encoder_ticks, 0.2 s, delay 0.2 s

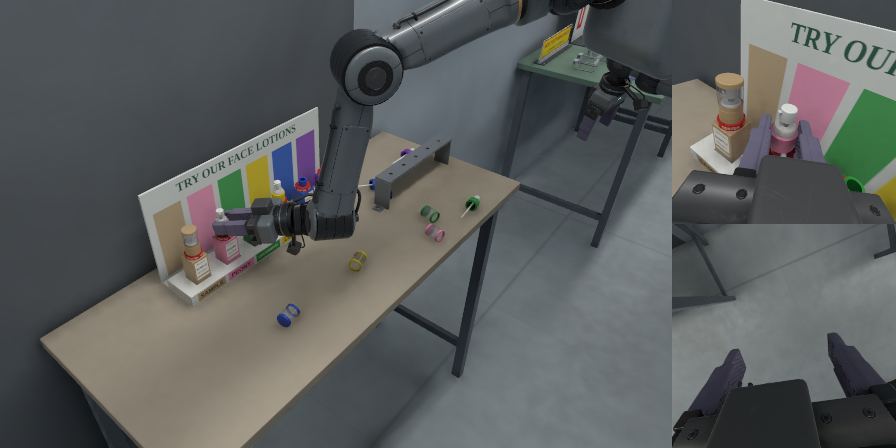R joints -29 10 -7 129 -5 -89 1, 299 -238 933, 19 -6 -98, 25 -96 11, 94. L joints 26 73 -118 68 58 -60 123, 263 790 941, 54 83 -18, 84 -54 1, 29. Torso joints 578. Base. Camera -647 919 1611, 73 -31 -60, -39 -92 0
1721,2167,1968,3514,1996,1037,2059,94,2345,2875,704,2826,2703,1362,3446,29,578,0,0,2048

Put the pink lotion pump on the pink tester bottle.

1721,2167,1968,3514,1996,1037,2059,94,2343,2873,704,2825,2705,1360,3445,42,578,0,0,2048
